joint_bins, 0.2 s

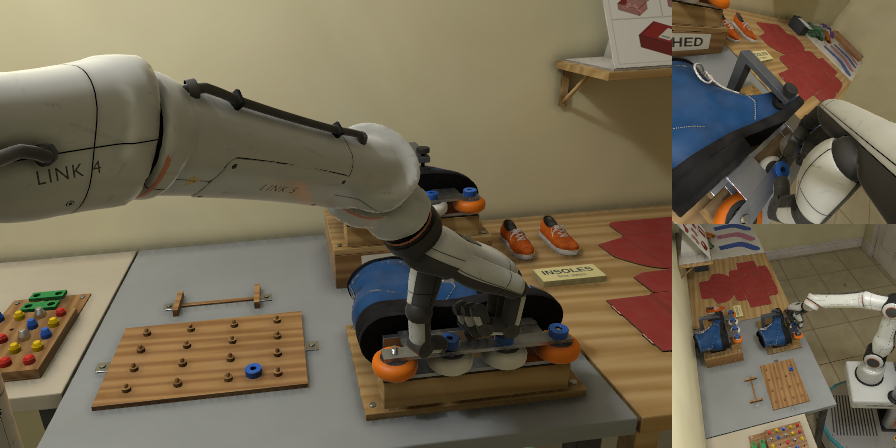R joints 24 -8 119 -41 46 37, 510 -255 92, 1 1 -100, 57 -82 0, 17, tips 21 38 155, 25 90 156, 9 62 105, -14 57 94, -30 56 84. Torso joints 318. Base. Camera -110 -239 516, 90 20 -38, 19 -98 -5

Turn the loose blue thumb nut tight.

120 123 132 122 133 137 23 128 128 128 128 129 128 128 128 128 128 128 128 128 128 128 128 128 128 128
